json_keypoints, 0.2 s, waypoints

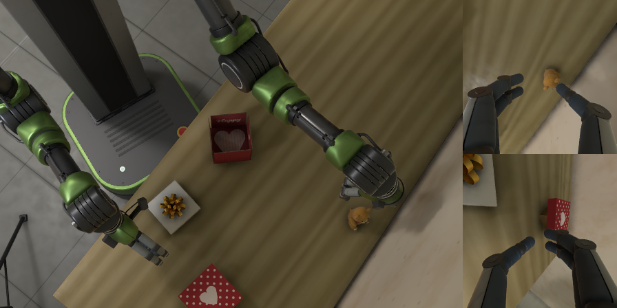R 571 -130 91, 74 28 -61, 57 22 79, 15, tips 0 -17 145, 12 15 146, -12 15 147. L 724 343 141, -7 -6 -100, 76 65 -9, 52, tips 0 35 146, 12 -34 146, -12 -34 146. Base. Camera 715 -26 1281, -21 14 -97, 54 84 1
{"right": {"points": [482.6, -164.4, 163.7, 561.5, -134.1, 76.8, 581.2, -126.4, 104.3], "thumb": [0.0, -16.5, 145.5], "index": [11.5, 15.1, 146.2], "middle": [-11.5, 15.4, 146.6]}, "left": {"points": [732.9, 349.9, 260.7, 751.3, 366.1, 137.9, 696.9, 319.6, 144.6], "thumb": [0.0, 35.1, 145.6], "index": [11.5, -33.8, 146.4], "middle": [-11.5, -33.8, 146.4]}, "base": [0.0, 0.0, 0.000]}

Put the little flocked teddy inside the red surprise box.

{"right": {"points": [482.5, -164.4, 163.7, 561.3, -134.1, 76.7, 581.2, -126.4, 104.4], "thumb": [0.0, -16.3, 145.4], "index": [11.5, 15.7, 146.7], "middle": [-11.5, 15.7, 146.7]}, "left": {"points": [764.4, 348.8, 247.6, 784.1, 365.2, 125.0, 729.8, 318.9, 131.0], "thumb": [0.0, 35.2, 145.6], "index": [11.5, -33.6, 146.4], "middle": [-11.5, -33.5, 146.4]}}
